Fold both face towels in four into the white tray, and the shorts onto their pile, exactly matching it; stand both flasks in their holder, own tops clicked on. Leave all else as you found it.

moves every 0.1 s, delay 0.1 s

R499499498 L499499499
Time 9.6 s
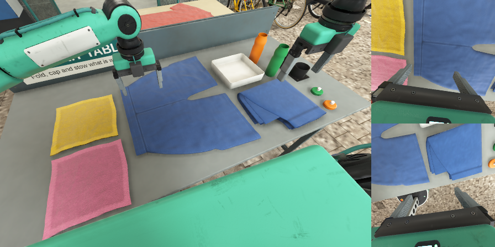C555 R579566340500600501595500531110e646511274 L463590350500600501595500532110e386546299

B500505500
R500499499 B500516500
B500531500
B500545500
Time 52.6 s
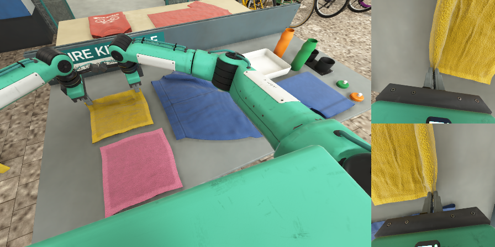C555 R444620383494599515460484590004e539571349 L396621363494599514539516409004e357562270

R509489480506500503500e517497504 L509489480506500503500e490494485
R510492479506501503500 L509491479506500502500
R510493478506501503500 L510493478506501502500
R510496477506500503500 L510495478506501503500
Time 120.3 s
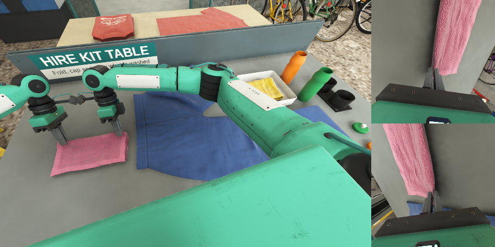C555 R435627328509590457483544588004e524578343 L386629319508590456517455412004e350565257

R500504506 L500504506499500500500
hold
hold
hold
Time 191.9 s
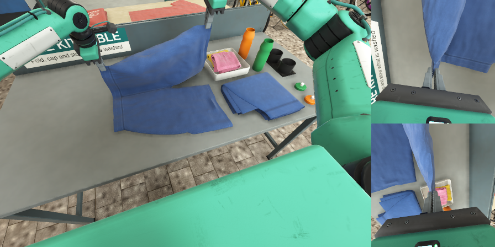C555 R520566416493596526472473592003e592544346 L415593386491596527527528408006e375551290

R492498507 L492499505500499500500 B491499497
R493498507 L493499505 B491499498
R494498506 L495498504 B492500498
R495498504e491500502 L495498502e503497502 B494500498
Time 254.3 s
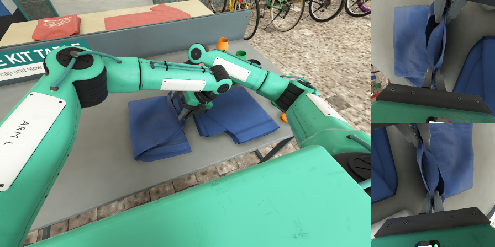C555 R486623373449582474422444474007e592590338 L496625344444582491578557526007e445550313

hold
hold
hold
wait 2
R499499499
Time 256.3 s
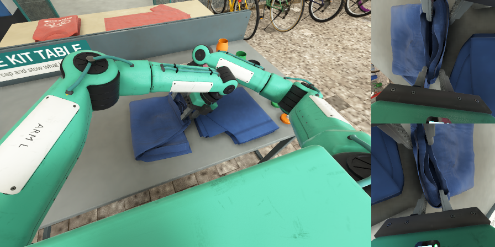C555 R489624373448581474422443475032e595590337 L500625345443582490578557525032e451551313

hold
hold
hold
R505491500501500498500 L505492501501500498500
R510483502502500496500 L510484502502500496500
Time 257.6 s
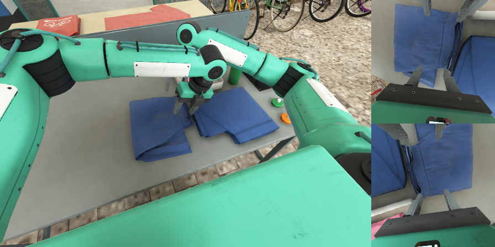C555 R485607370475595483409471470056e583575347 L494608339470595500591529530055e423538312

R472494486505500489500 L470494477503500489500
R473497487505500490500 L472498479502500490500
R474499487504501492500 L473499480501500491500
R474499487504501493500 L474500480500501492500
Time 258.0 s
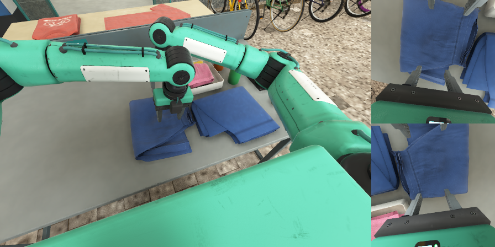C555 R473606365490599489406487470060e567572350 L483607330484599504594514530060e402539306

R474500488505501494500 L474501480500501492500
R473501487505501494500 L473502481500501492500e460507479
R473503487504502494500 L473502481499501493500e460506477
R473503487504501494500 L473504481499501493500e461510475
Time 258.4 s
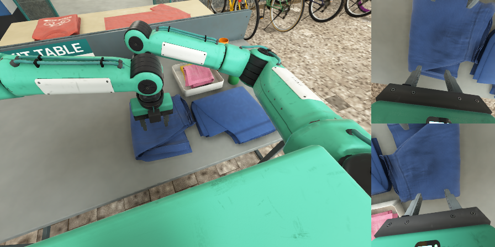C555 R462607360499600495404498471060e553569351 L471608322496600504596503528060e384542297

R472505487505501494500 L474506481500501492500e462511472
R472507486505501494500e463488497 L474507481500501492500e462513469
R475508488504501494500e468482497 L477507483500501494500
R480506491503501495500e473486496 L481507486500501495500
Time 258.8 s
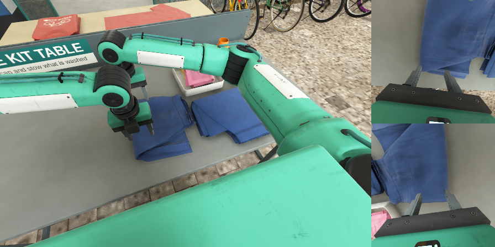C555 R450610355508600501404508473060e539564350 L461611315507600504596492527060e369546285

R485506492502501497500 L486507489500501496500
R489504494502500498500 L490505492500500497500
R495502497 L496502496
hold
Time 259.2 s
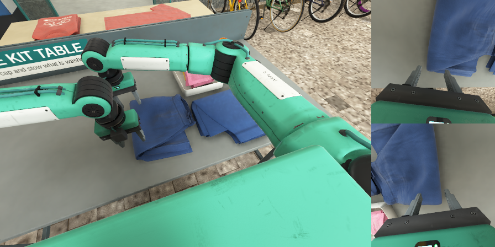C555 R445612352512599504404513473060e531563349 L456613312512599504596488526060e363549278

hold
R501499499
hold
hold
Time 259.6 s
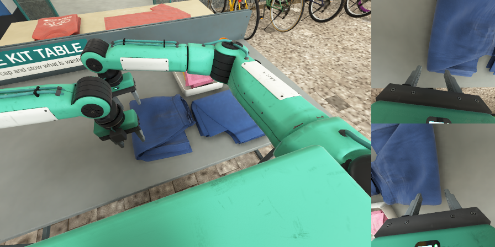C555 R445612352512599504404513473060e531563349 L456613312512599504596488526060e362549278

R502499499
hold
hold
hold
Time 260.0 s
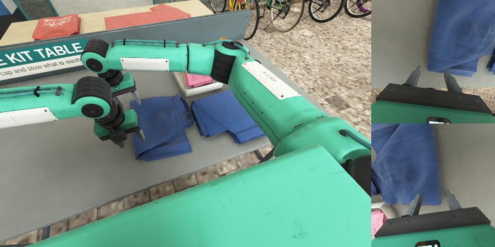C555 R445612352512599504404513473060e531563349 L456613312511599504596488526060e362549278

R500504500 L501505501
R499510500 L501511502
R498516500500501500500 L501516503499500499500
R498518500 L501518503
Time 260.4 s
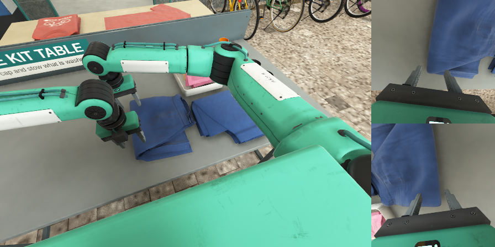C555 R444616353512599503404513474060e531565348 L456617313512599503596488527060e363552279

R499518499 L501519501
R501516499 L501517500
R502515499 L501515499
R501513499 L501513500
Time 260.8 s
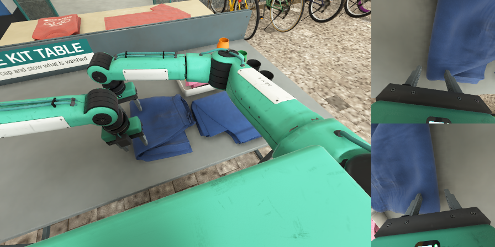C555 R444624353512599503404513474060e531569348 L456625313512599503596487526060e363557279

R501511499 L501511500
R501509499 L501509499e501502501
R501506500 L501506499
R501503500 L501503500
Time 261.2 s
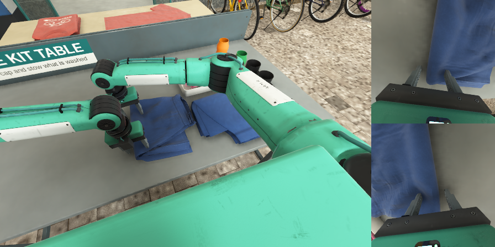C555 R444628352512599503404513474060e530572347 L456630313512599503596487526060e363559279

hold
R501500499
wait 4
R501499500
R502499500
hold
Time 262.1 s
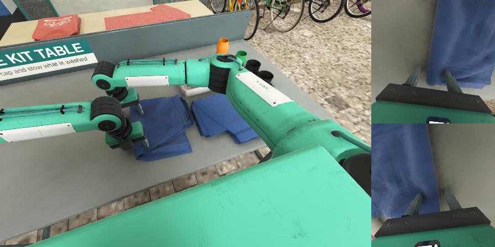C555 R444629353512599503404513474060e531572347 L456630313512599503596487526060e364559279

hold
L501500499
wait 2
R501501500 L501501499
R501503500 L502503500
R501504499 L502505500
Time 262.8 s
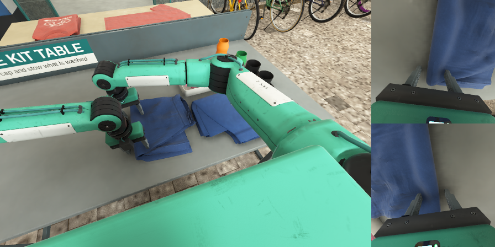C555 R444629353512599503404513474060e531572347 L456631313512599503596487526060e364559279

R502503499 L502505500
L501505499
R502503500 L501504499
R501503500 L501503499
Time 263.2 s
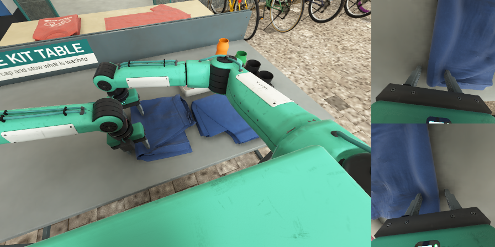C554 R444630353512599504404513474060e531573347 L456632314512599503596487526060e364560280

hold
R501503500
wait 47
R503503500500500500488 L503503500500500499487
R506503501500500498500 L506503501500500498500
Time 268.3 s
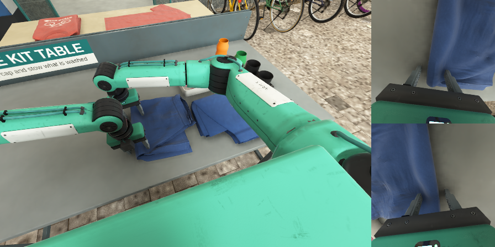C554 R444630353512599503404513474060e531573347 L456632314512599503596487526057e364560280

R508503502501500496479 L507502501501500497488
R508502502501500496500 L508502501501500495500
R507503501502500495490 L507503501501500494490
R508503502502500492490 L507502501502500493490
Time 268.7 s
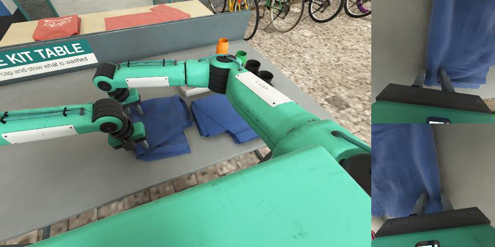C554 R447630354518598505405518474028e530572347 L458632314518598505595481526028e363562279

R508502502503500491490 L508503501503500491490
R508502502503500490490 L507502501503500490490
R506502501503500492491 L506503500502500492490
R504502501501500496491 L504502499501500496491
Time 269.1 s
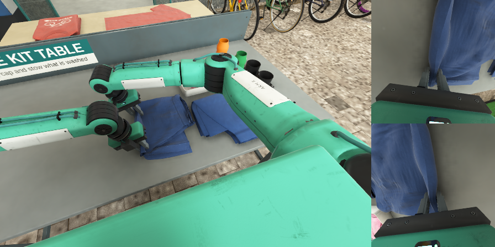C554 R449630354531595509409532475013e525570346 L461631315531595509591468525014e360565274

R503503501500500499493 L502504499500500499493
R503503501500500500493 L503504499499500500493
R503503500500500500494 L502504499499501500494
R502503500500500500495 L502504499499501500494
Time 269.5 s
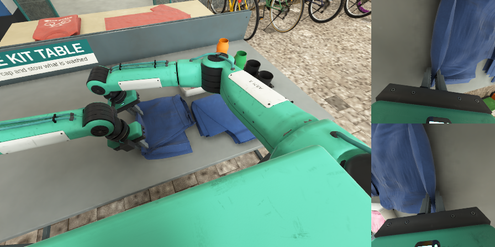C554 R449630355533594509409534476011e524570346 L461631316533594510590465525011e359566273

R502503501500500500495 L502504498499500501495
L502504498500500501500
R502503500
hold
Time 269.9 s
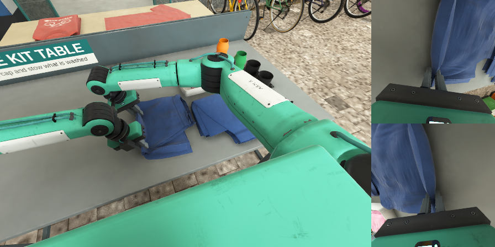C554 R449630355533594509409534476011e524570346 L461631316533594510590465525010e359566273

hold
hold
R503496501500499501500e503493502 L503498499498500501500
R505488501499499502500e504483505 L504490499498500502500
R507479501499499503500e509475507 L506480500498499503500
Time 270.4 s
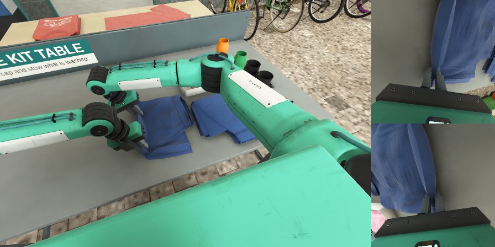C554 R450629354533594509409534475010e525566347 L461630315533594509590466525009e360565274

R508471501499499503500e509469507 L507473500498499504500
R508467501499499504500e511472506 L508468501499500505500
R508467501498499505500e516480506 L509468501499500505500
R509469502498500505500 L510470501498500505500
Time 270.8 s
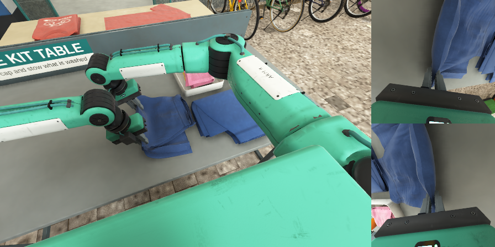C555 R453618355528596508408529473009e531556349 L464619316528596508592471527008e363557279

R509470502499500505500 L511471502498500506500
R509467502499500505500 L511468503498500506500
R511468501498500505500 L511469501498500505500
R510469502498500505500 L510470501499500505500
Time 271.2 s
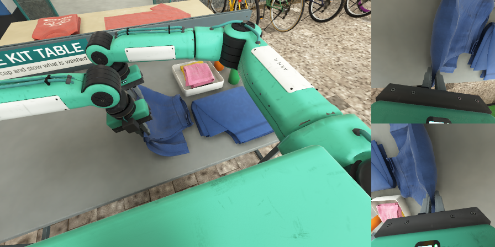C555 R456604356520598506406521472009e539550351 L468605317520598505594480528008e370547286

R509469502498500505500e517485502 L509469502499501506500e516476513
R509468502499501505500e517475501 L507469501498501506500e515473510
R509467501499502506500e517473500 L506467500498502505500
R508465500499503505500e515478499 L505465499499503505500
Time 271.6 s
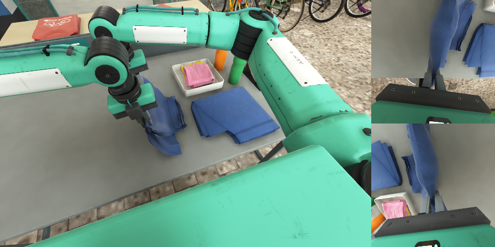C555 R460591357513599504405513473009e547540352 L471592318512599503595488527008e376536290

R507464500498503505500 L505464499499503505500
R508464500498503505500 L504464499499503505500
R508466500499503505500 L504466498498504506500
R508471499499504505500 L503472497498504506500
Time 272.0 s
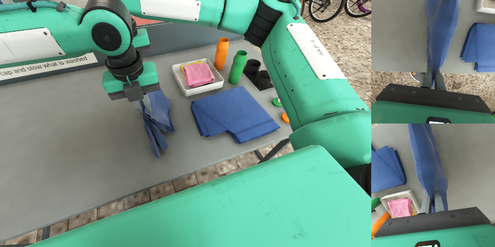C555 R463576357505600501403505477009e553534351 L473577318505600501597495523008e382526292

R508476498499505505500 L501478497499504505500
R509482497500508503500 L498482495500508503500
R509486495500511501500e508493499 L496486493500512501500
R510489493500513500500e509490498 L492489491500514500500
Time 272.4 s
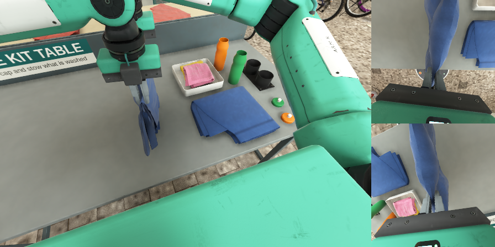C555 R466567356499600500401499486009e558531351 L473568317499600499599501513008e384521292

R511490491500514500500e509494499 L490491489499514500500
R511493490500514500500e509497499 L489494489499514500500
R511496490500514500500 L490496491500514500500
R511498490500514499500 L490498492500514500500
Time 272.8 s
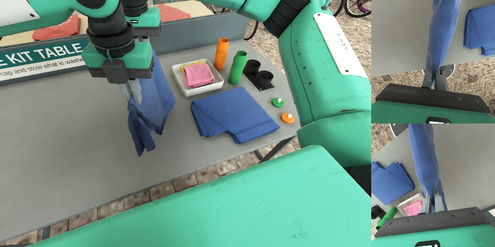C555 R471564353499600500400499506009e563529350 L469565313499600499600501493008e380523289

R511498490500514500500 L491498492500514500500
R511499489500514500500 L492500493499514500500
R511499489500514500500 L492500493499514500500
R511499489500514500500 L492499494500514500500
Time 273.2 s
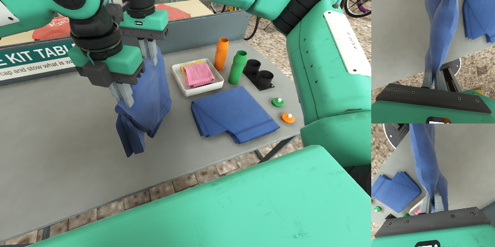C555 R476563349499600500404499527009e567528350 L465565311499600499596500473008e376525288

R510499488500514500500 L492499495500514500500
R510499487500514500500 L492499495500514500500e493504495
R510499487500514500500 L493499495499514500500e493502495
R510499487500514500500 L493499496499514500500e493497493
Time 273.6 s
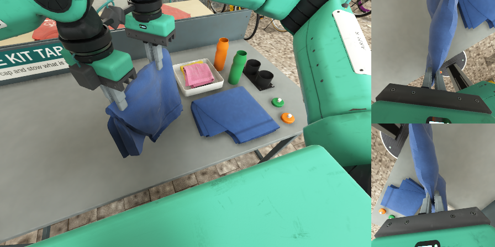C555 R480564344499600500411499546009e572528349 L461565309499600499589500454008e373527285

R510499486500514500500 L493500496500514500500e492493490
R509499486500514499500 L493499496500514500500e492495491
R509498486500514499500 L494499497500514500500
R509499485500514500500e507494497 L494499498500514500500
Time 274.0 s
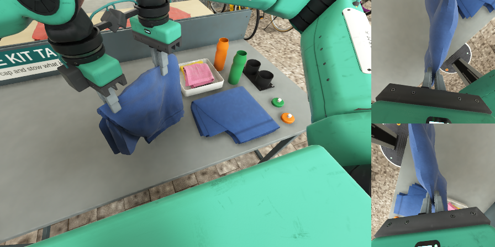C555 R484564339500600500423500563009e575526348 L458565308499600499577500437008e371525282

R509500485500514500500e508494497 L494500498500514500500
R508499484500514500500 L494499498500514500500
R507498484500514500500 L495499498500514500500
R507499483500514500500 L495499499500514500500
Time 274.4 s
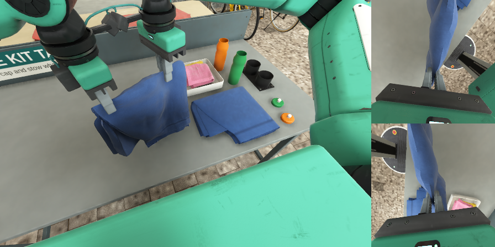C555 R487564332500600500437500578009e578524347 L456565308499600499563500422008e369528281

R507499483500514500500 L496499499500514500500e497499496
R506499483500513500500 L496499499499514500500e497491493
R506498483500513500500 L497499499500514500500e497493494
R505499485500512500500 L498499500500513500500
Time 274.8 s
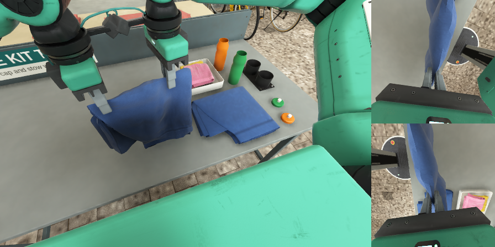C555 R490564326499600500454500589008e580521346 L454565308499600499546499411008e367526279

R504499487500511500500 L498499500500511500500
R503499490500508500500 L498499500500508500500
R502499492500505500500 L499499499500506500500
R501499495500503500500 L500499499
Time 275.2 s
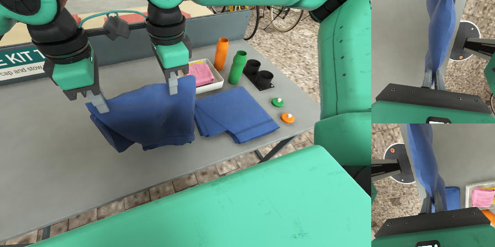C555 R491564321499600500467499594008e580520345 L453565308500600499532499405008e367527279

R501498498
hold
hold
hold
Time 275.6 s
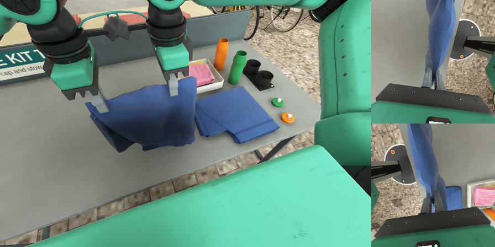C555 R491564320499600500469499595008e580520345 L453565308499600499531499405008e367527279

hold
R500499499 L500499498
hold
R500499498
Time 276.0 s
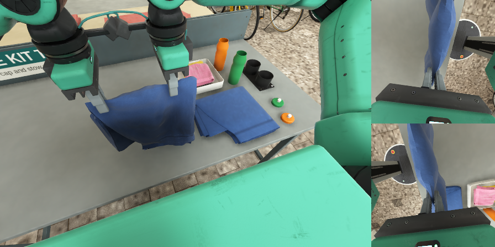C555 R491564321499600500469500595008e580520345 L453565308499600499531499405008e367527279

hold
hold
hold
hold
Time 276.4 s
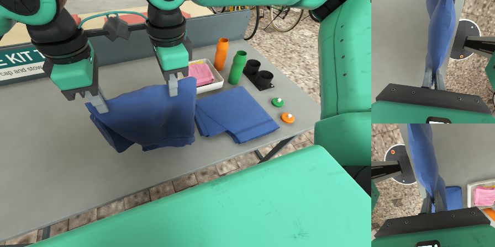C555 R491564320499600500469500595008e580520345 L453565308499600499531499405008e367527279

hold
hold
hold
hold
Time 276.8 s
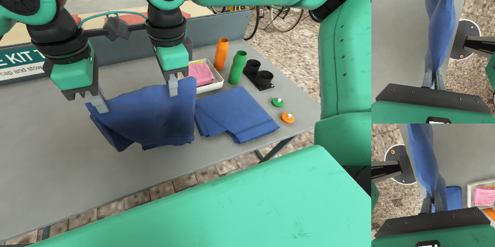C555 R491564320499600500469500595008e580520345 L453565308499600499531499405008e367527279

hold
hold
hold
hold
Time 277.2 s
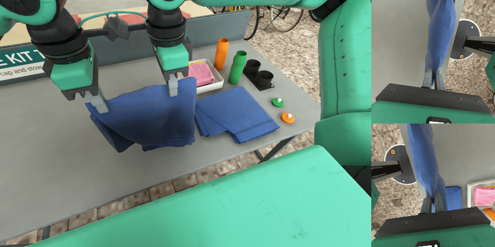C555 R491564320499600500469500595008e580520345 L453565308499600499531499405008e367527279

hold
hold
hold
hold
